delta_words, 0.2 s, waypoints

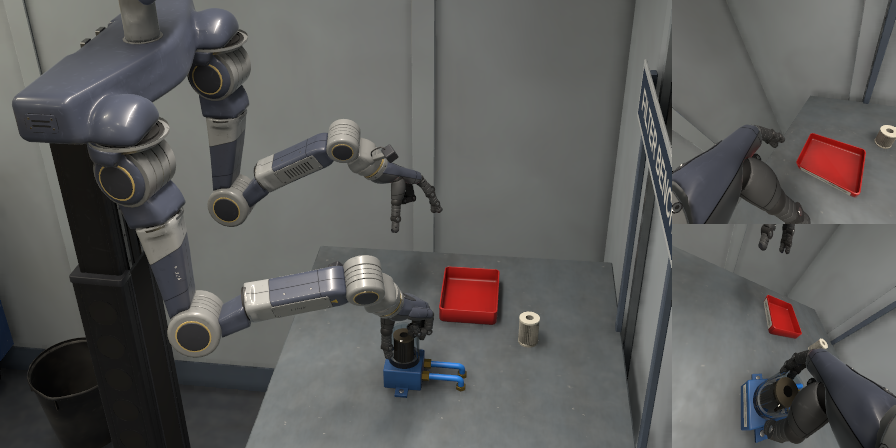R 71 1074 1328, -1 100 0, 72 0 69, 67, tips 15 6 124, 23 87 125, 6 88 126, -10 40 66, -21 39 59. L 117 977 1620, 23 93 -28, -78 0 -63, 96, tips 15 12 123, 24 -105 124, 6 -106 125, -10 -40 66, -22 -39 60. Base. Camera 2014, -3 52 85, 100 5 0

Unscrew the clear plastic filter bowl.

R down 1 away 1 tipnear 1 cw 25 open 1t500500500i500500500m500501500r500500500l500500500 L right 0t500500500i499500500r500500500l500500500 B500500500
